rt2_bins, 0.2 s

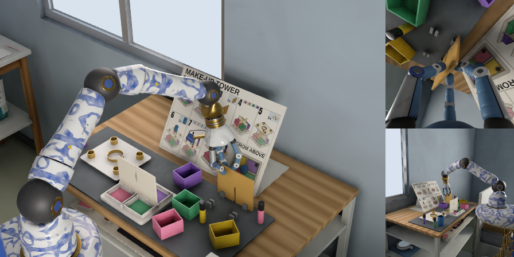R 564 -283 922, -8 -28 -96, 96 -27 0, 18, tips 0 -17 146, 15 9 147, -15 8 147. Base. Camera -797 -888 2119, 72 38 -58, 45 -89 -3

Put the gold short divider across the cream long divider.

0 128 128 128 128 128 128 238 128 130 128 126 127 128 130 127 128 128 128 128
